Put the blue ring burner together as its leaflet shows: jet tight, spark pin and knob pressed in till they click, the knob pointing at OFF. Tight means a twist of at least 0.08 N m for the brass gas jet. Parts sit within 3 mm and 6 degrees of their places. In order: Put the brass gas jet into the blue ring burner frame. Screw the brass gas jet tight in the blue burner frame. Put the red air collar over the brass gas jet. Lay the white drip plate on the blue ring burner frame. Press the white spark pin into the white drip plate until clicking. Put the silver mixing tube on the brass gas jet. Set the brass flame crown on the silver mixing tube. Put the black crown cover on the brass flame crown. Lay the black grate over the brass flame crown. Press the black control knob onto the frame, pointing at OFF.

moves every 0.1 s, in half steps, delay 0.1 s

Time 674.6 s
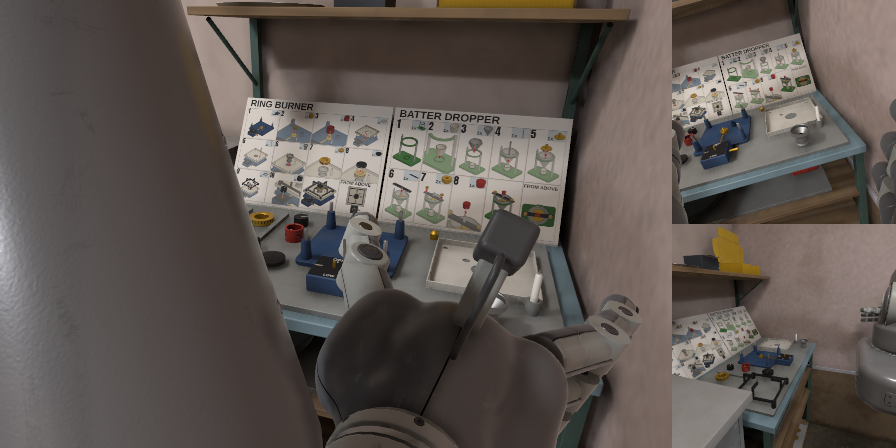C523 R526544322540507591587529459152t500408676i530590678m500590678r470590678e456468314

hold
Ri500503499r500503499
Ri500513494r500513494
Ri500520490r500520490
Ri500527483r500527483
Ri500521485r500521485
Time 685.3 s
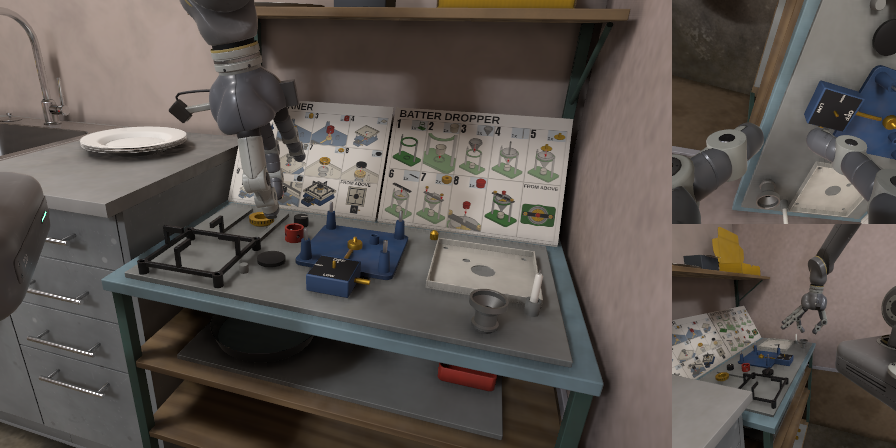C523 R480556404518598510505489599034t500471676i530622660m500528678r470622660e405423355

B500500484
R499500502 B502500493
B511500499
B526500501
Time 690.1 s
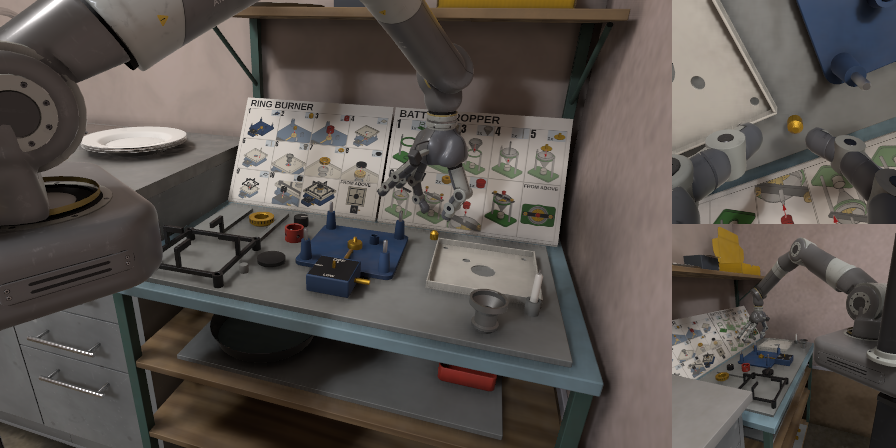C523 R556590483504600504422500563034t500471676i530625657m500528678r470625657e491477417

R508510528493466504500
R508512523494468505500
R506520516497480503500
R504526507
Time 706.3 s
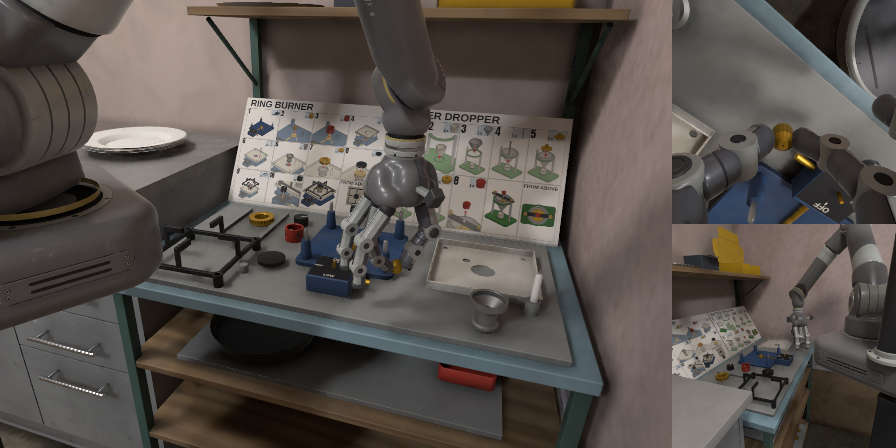C523 R525583422500600501406501467011t500481675i530577680m500516677r470577680e483446363

R477470585499488502500
R473482596500484500500
R471492602500484500500
R471496604500484500500
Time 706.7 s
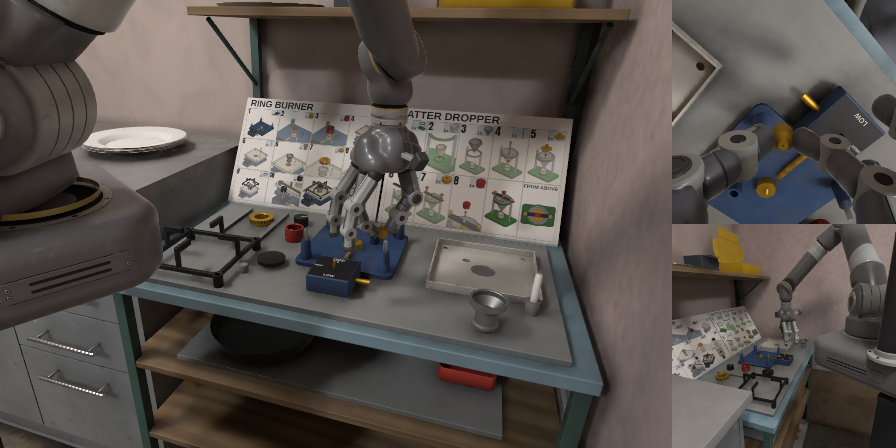C523 R519579443500600500410500456011t500481675i530577680m500516677r470577680e484447373

R471500604500484500500
R470502600500486500500
R474508586500486500500
R481514570502488501500
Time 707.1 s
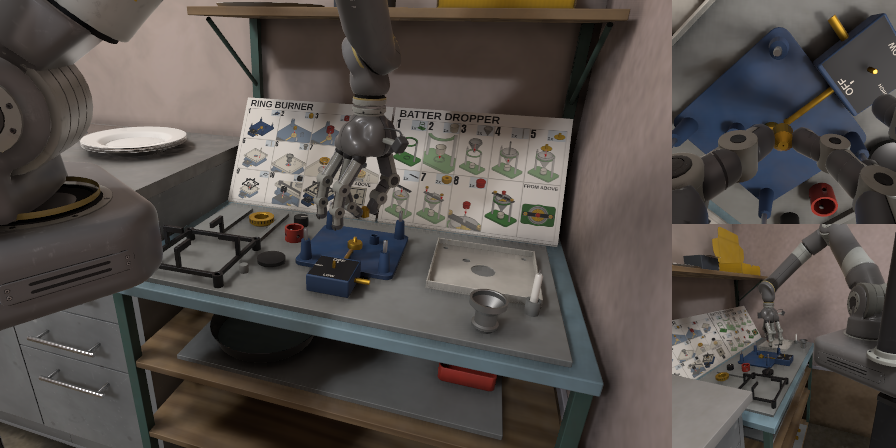C523 R514580462500600499415499447011t500481675i530577680m500516677r470577680e487453387

R488518547502494499500
R491522529
R493526515
R498532508
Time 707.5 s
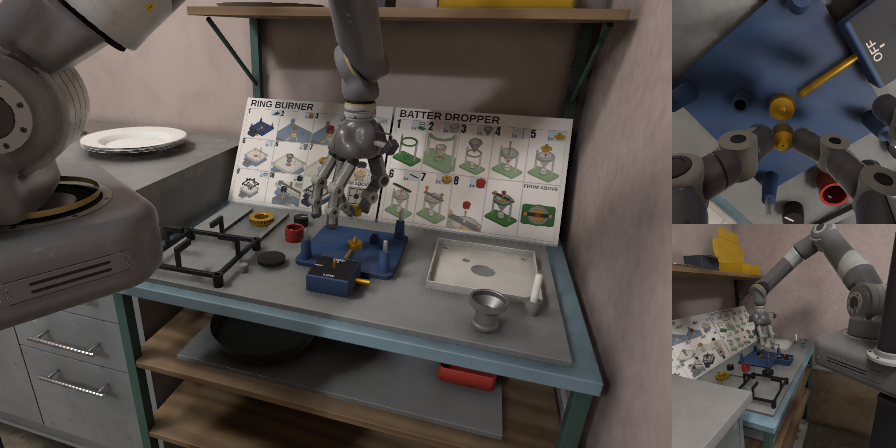C523 R511586469500600500416500445011t500481675i530577680m500516677r470577680e489457393

R501534502
R500532500
R500528500
R500524500
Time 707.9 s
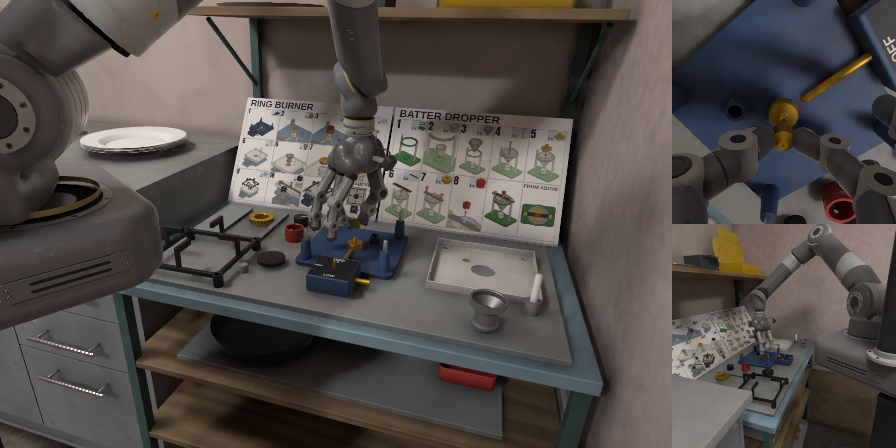C523 R511593470500600500416500445011t500481675i530577680m500516677r470577680e491461396

R500514500500498500500
R500504500
hold
hold
R501500498497500503500
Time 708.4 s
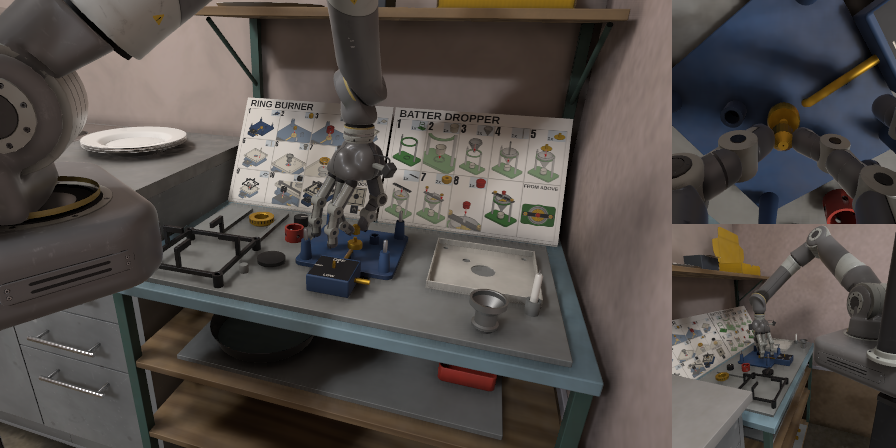C523 R511594470500600500417500444011t500481675i530577680m500516677r470577680e492462396

R502502499495500509500
R502504501494500513500
R502506501494502513500
R500506500495500509500
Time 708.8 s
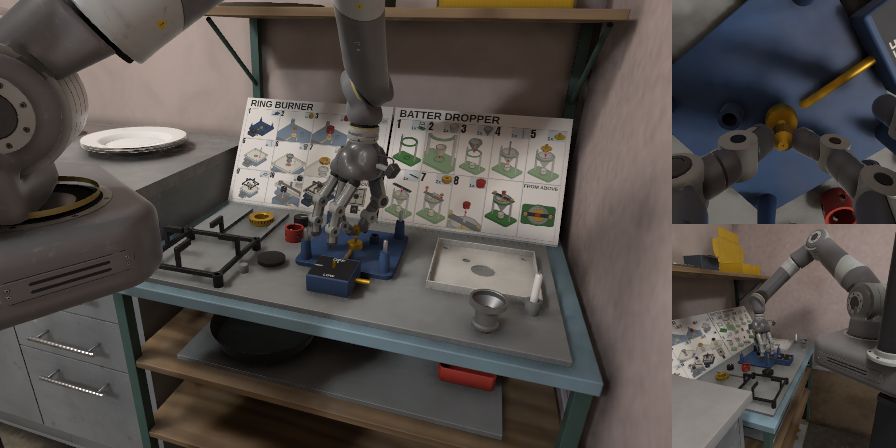C523 R512595470492600496417491445011t500481675i530577680m500516677r470577680e495466397

R500508500496500505500
R502510501
R500512500
R500510500
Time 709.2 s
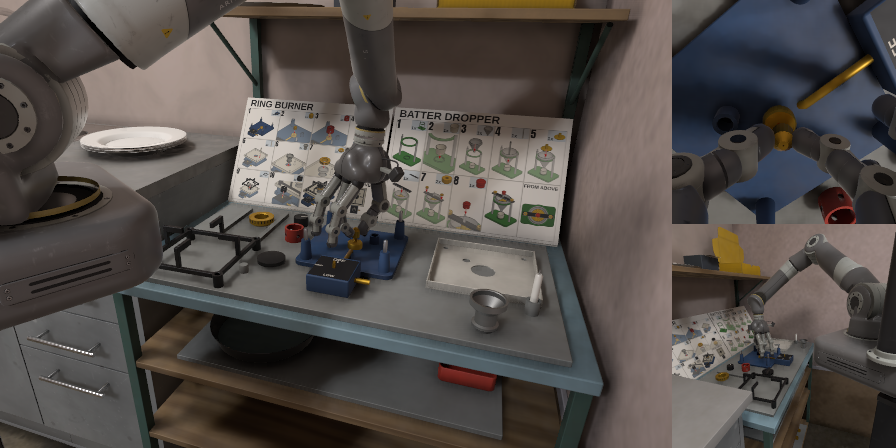C523 R512597470490599494417488445011t500481675i530577680m500516677r470577680e496469398

R500508500
hold
hold
R499500498
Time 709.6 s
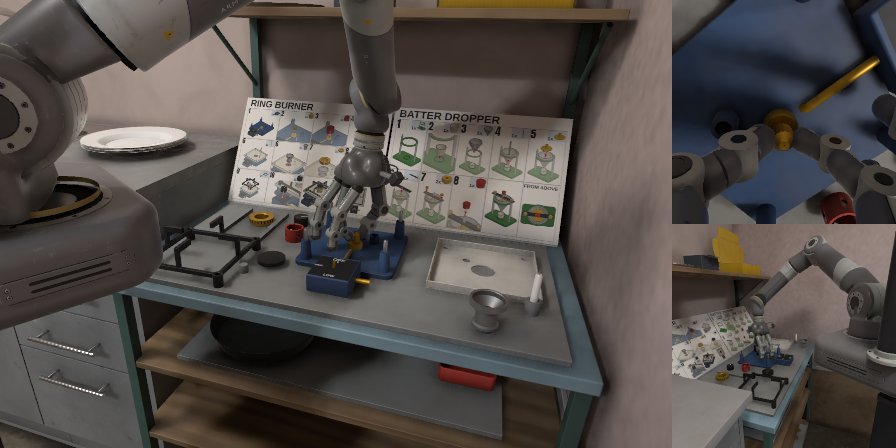C523 R512598470490599494417488445011t500481675i530577680m500516678r470577680e497469399

hold
Rt500500499i500499499m500490495r500499499
Rt500487500i500495500m500506499r500495500
Rt500488499i500494500r500494500
Rt500488499i500493500m500506499r500493500
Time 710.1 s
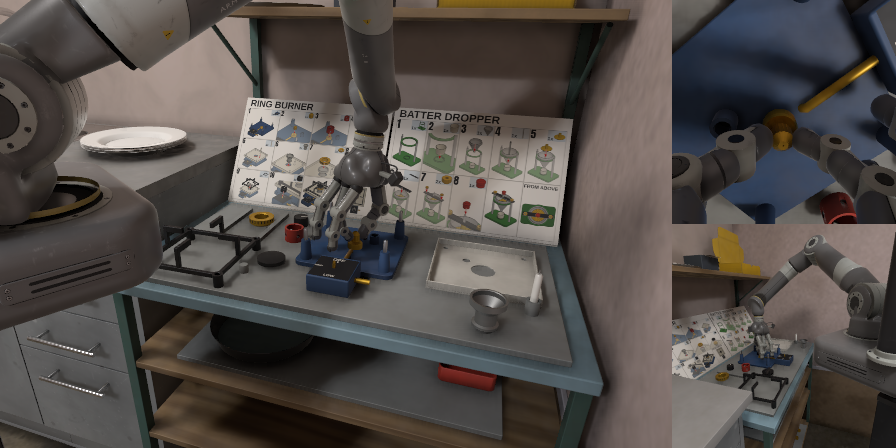C523 R512598469490599494417488445023t500473674i530573680m500519677r470573680e497469398

Rt500497500i500494500m500508501r500494500
Rt500503501i500494500m500504501r500494500
Rt500508502i500494499r500494499
Rt500505502i500495499r500495499
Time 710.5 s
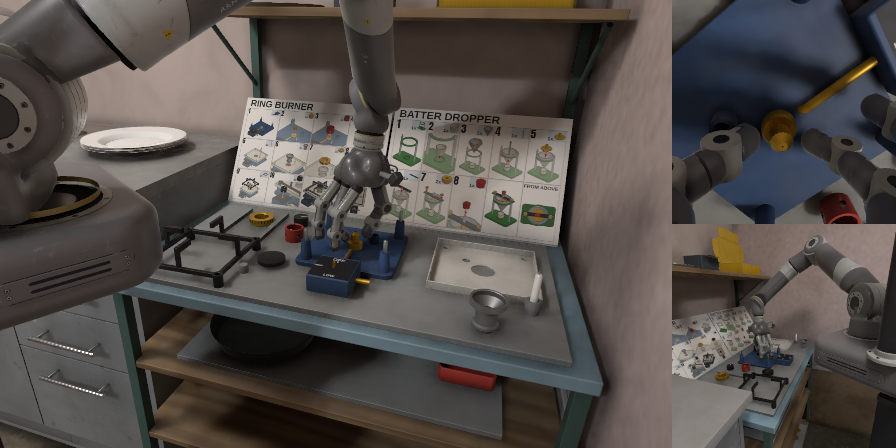C523 R512598469490599494417488445030t500472675i530565679m500525677r470565679e497469398

Rt500502501i500495499m500499501r500495499
Ri500496499r500496499
Rt500499500
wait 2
R500498500504498495500
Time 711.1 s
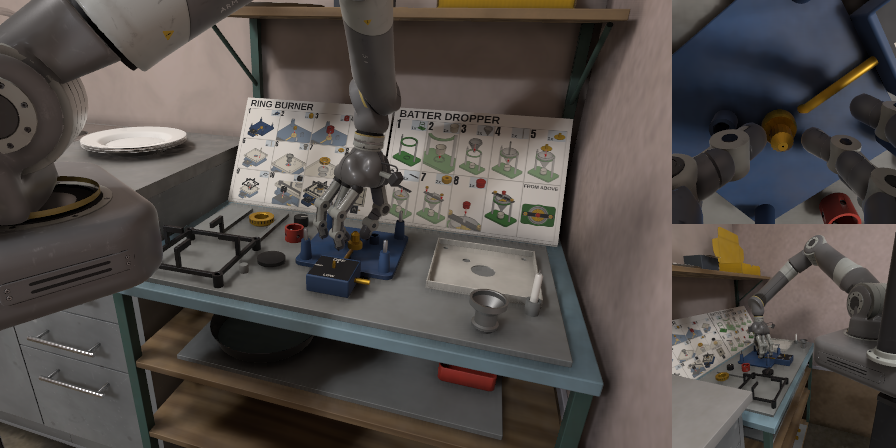C523 R512598469490599494417488445027t500474676i530559678m500524678r470559678e497469398

R500498500505498489500
R500500500507498485500
R498506499508498488500
R500504500506498493500
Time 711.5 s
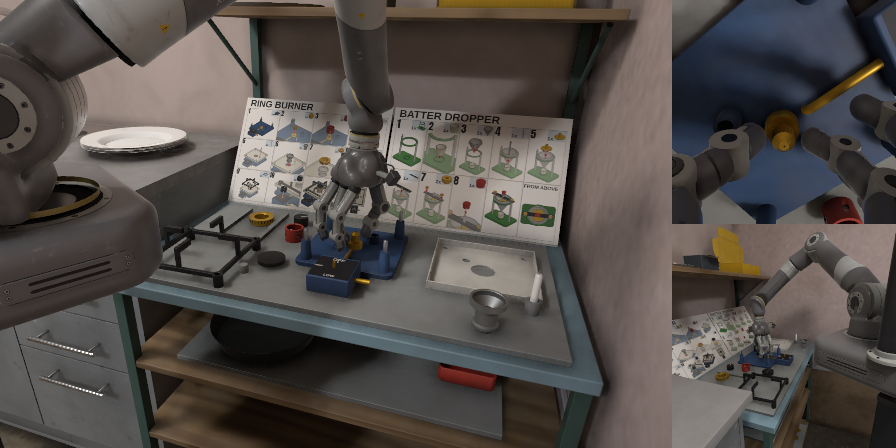C523 R512599470499600499418499443028t500473676i530559678m500524678r470559678e494465398

hold
hold
hold
Rt500508500m500490499
hold
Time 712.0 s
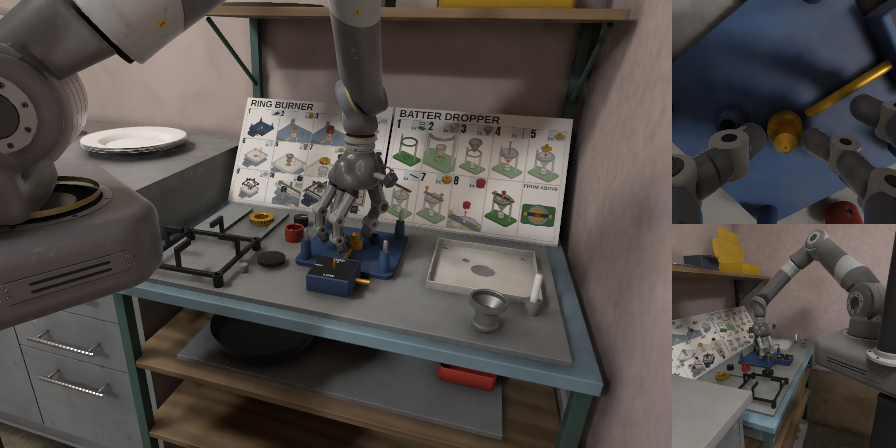C523 R512599470500600500418500443024t500475676i530559678m500522678r470559678e494465397

Rm500490499
R500500500m500489498
Rt500503500m500489497
Rt500504499
Rt500506499
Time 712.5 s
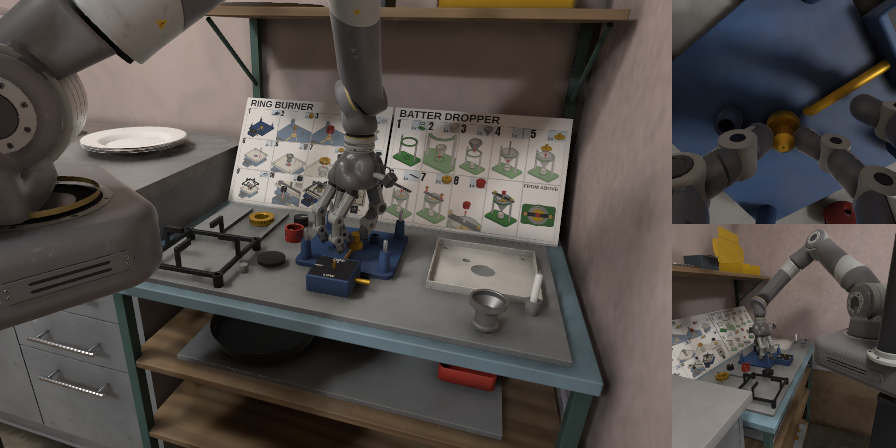C523 R512599470499600500418500443013t500481676i530559678m500517679r470559678e494464397

Rt500507498
Rt500508497
Rt500509496
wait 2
R500500500501524498500
R500500500501550498500e494494507
R500500500500576500500
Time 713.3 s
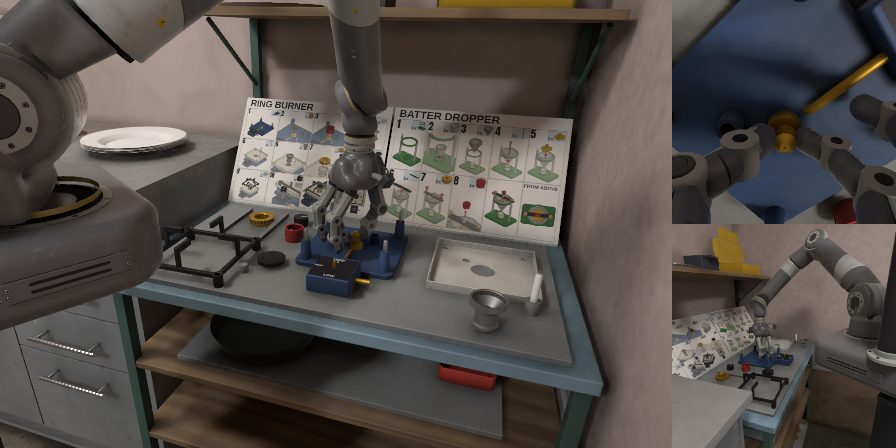C523 R512599470500600500409500460013t500481676i530559678m500518679r470559678e493464398

R500500500500596500500
R500500500500602500500
R500500500500604500500
R500500500500606500500
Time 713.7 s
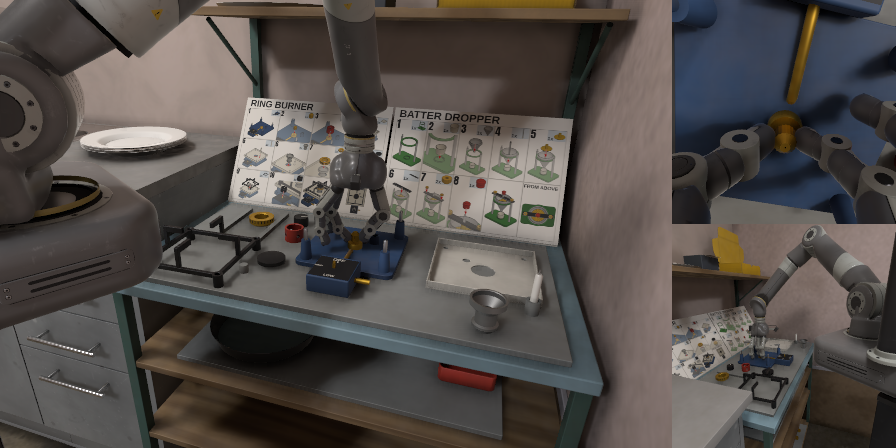C523 R512599470500600500410500544013t500482676i530559678m500518679r470559678e489461402

R500500500500608500500
R502500501500610500500
R502500501498608499500
R502500501498608499500
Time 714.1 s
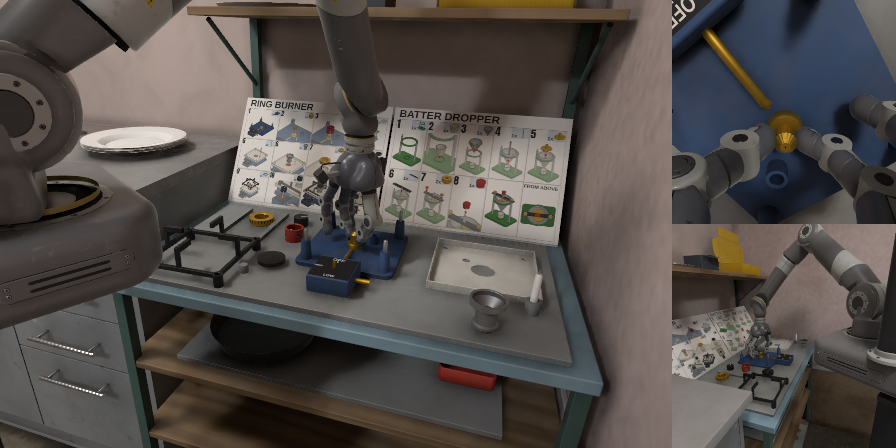C523 R512599470500600500463500593013t500482676i530559678m500518679r470559678e483458408

R502500501500610500500
R502500501500610500500
R502500501500608500500
R502500501498608499500
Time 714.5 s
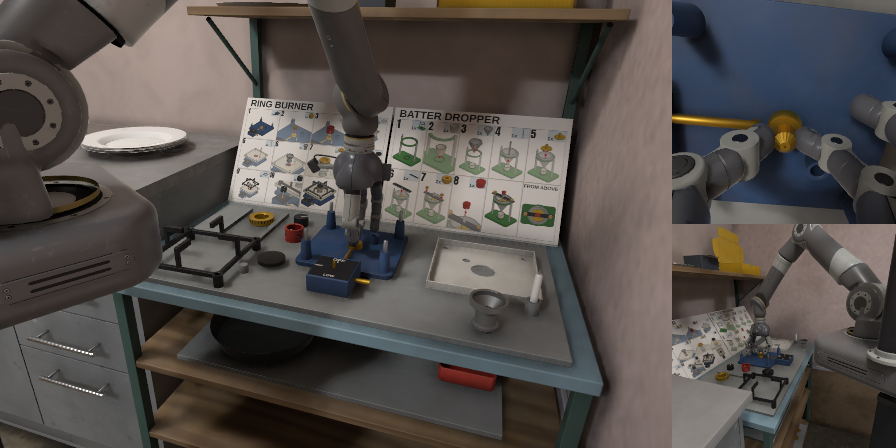C523 R511599470499600500545500589013t500481676i530559678m500518679r470559678e476456414

R502500501498610499500t500500501
R502500499500610500500r500499500
R502500499500610500500
R501500498498608499500t500504499
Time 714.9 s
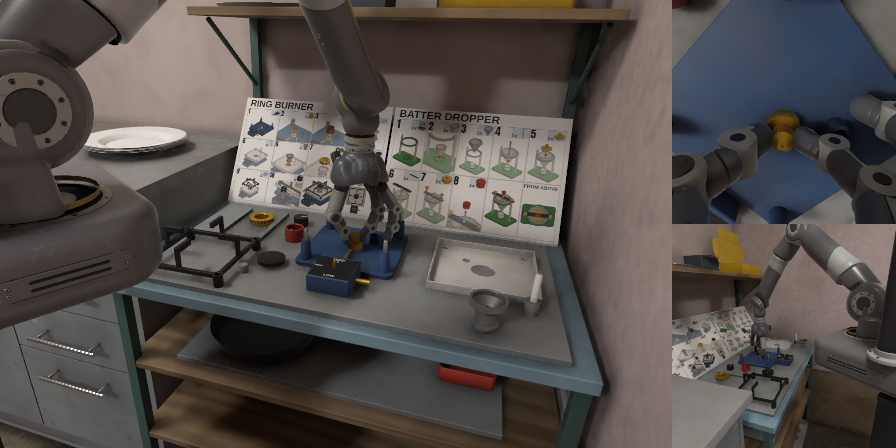C523 R512599470500600500597500526014t500479677i530559678m500516679r470559678e469456420

R499500498498608499500t500507497
R498502499500608500500t500509496
R498500499500610500500e470504524
R500500500500608500500t500502499
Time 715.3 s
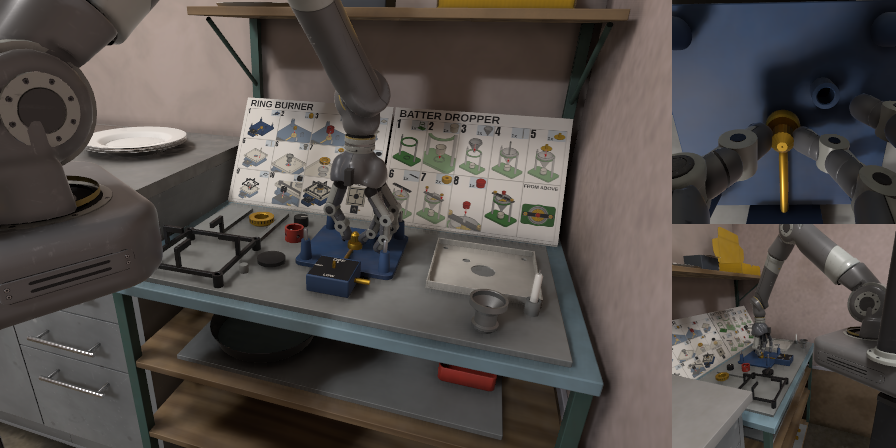C523 R512599470499600500577500436013t500480676i530559678m500516679r470559678e462456427

R500500500500608500500t500504499
R500500500500608500500t500505498
R500500500498610499500t500508498
R499500502498608499500t500510497
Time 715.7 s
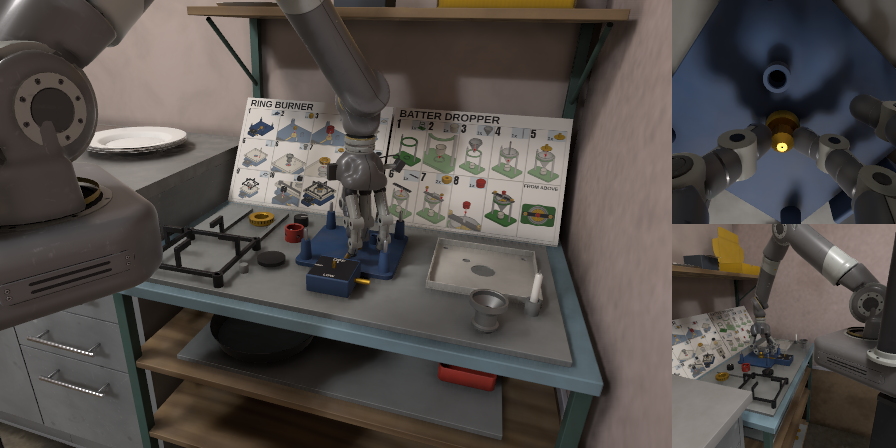C523 R512599470499600500503500400013t500480676i530559678m500516679r470559678e454458433

R499500502501608498500t500512496
R500500500501608498500
R501500498500608500500e467520528
R502500499500590500500
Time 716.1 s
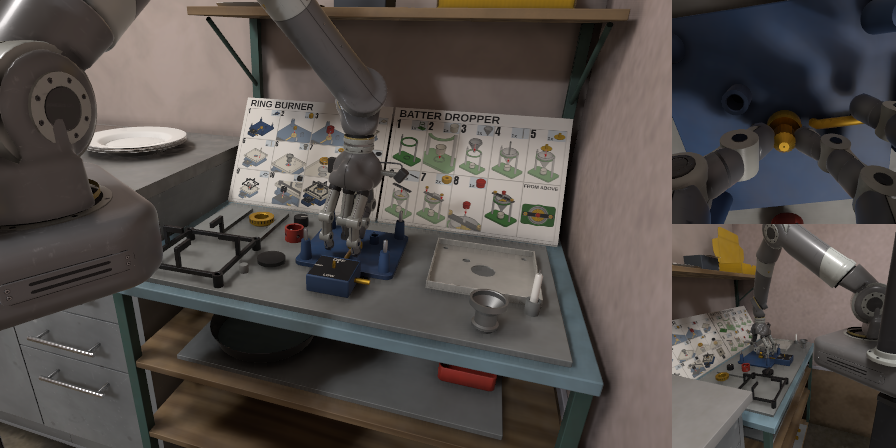C523 R512599470500600500435500424013t500481676i530559678m500517679r470559678e446462440

R500500500500566500500
R500500500500538500500
hold
hold
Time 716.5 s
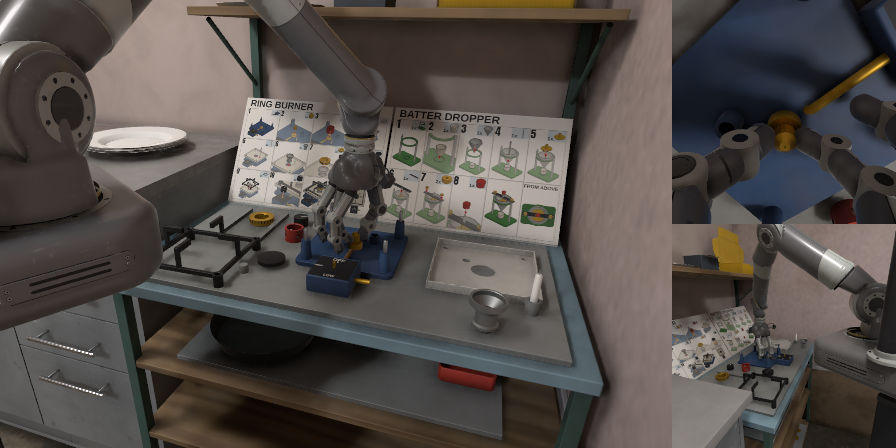C523 R512599470499600500414500448013t500481676i530559678m500518679r470559678e443465443

Rt500492500m500504500
Rt500487499m500507499
hold
Rt500492500m500507500
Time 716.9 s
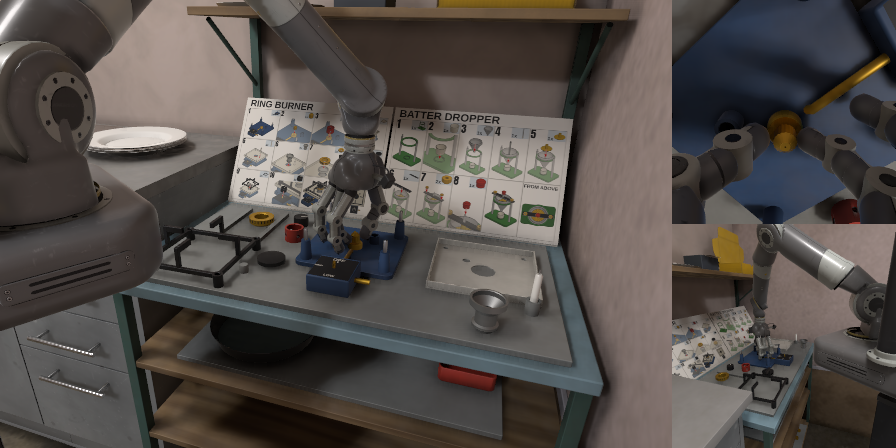C523 R512599470500600500415500448029t500472675i530559678m500524678r470559678e443465443

Rt500499500m500502500
Rt500501502
Rt500504502m500499500
Rt500505502m500499500
Rt500505501
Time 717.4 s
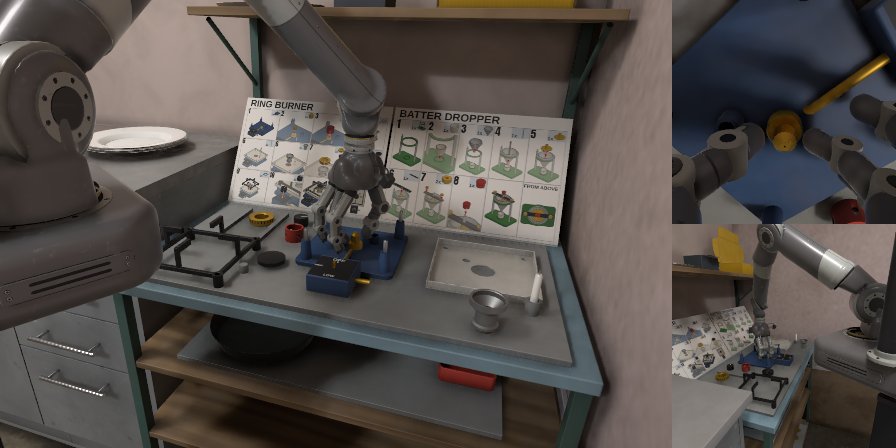C523 R512599470500600500415500448027t500474677i530559678m500525678r470559678e443465443

Rt500501500
Rt500498499
Rt500497499
R501500498500496500500
R501496498500478500500
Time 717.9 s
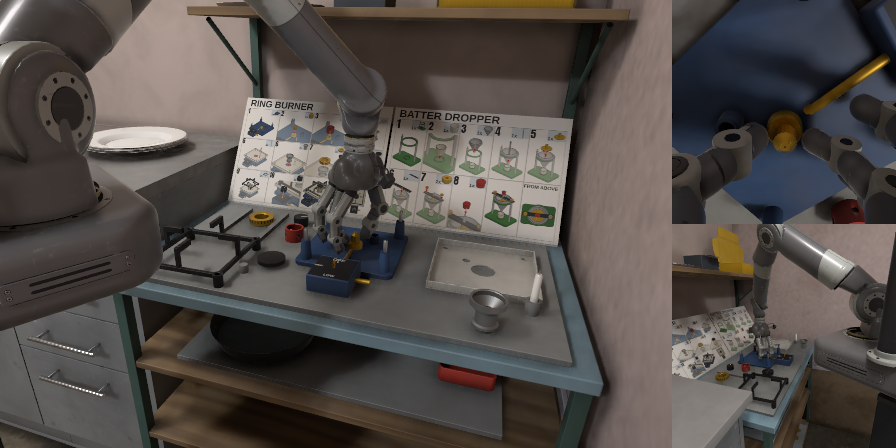C523 R512599470500600500415500447027t500474676i530559678m500525678r470559678e443465443

R500490500500452500500
R500492500500422500500
R500498500500402500500
R500500500500394500500
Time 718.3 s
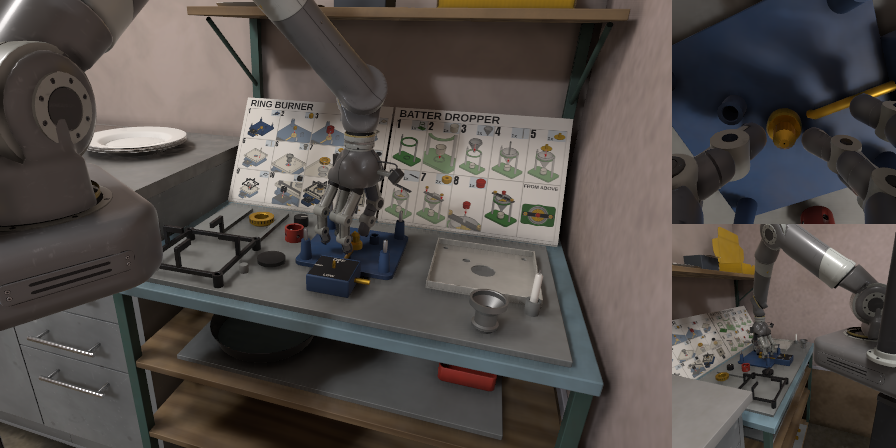C523 R512598470500600500456500410028t500474676i530559678m500525678r470559678e448461438

R500500500500392500500
R500498500500390500500
R500500500500390500500
R501500498502392501500e542486465
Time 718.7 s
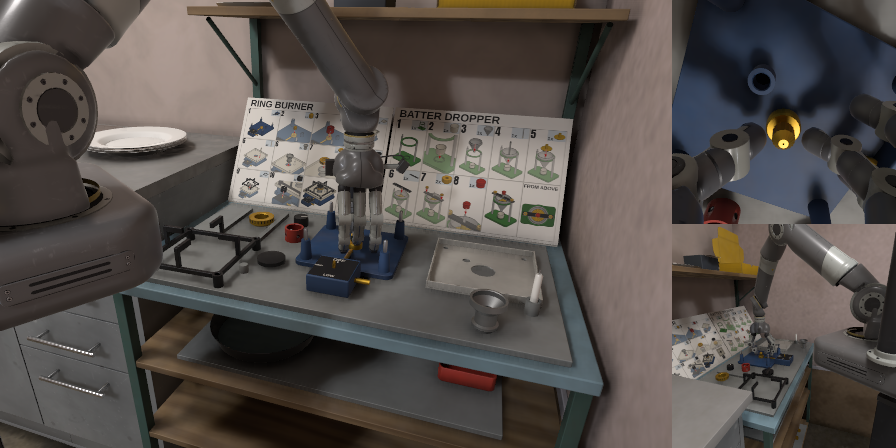C523 R512598470500600500538500408028t500473676i530559678m500525678r470558678e455457431

R501500498500392500500
R502498501500392500500
R499498502499392502500
R500500500499392502500
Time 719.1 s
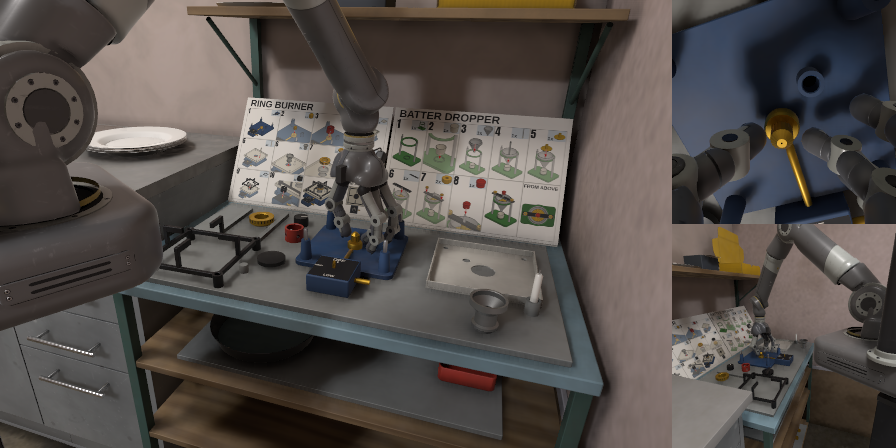C523 R512598470500600500590500457028t500473676i530559678m500525678r470558678e463455425

R501500498500390500500
R501500498500392500500
R500500500500392500500
R500500500499392502500
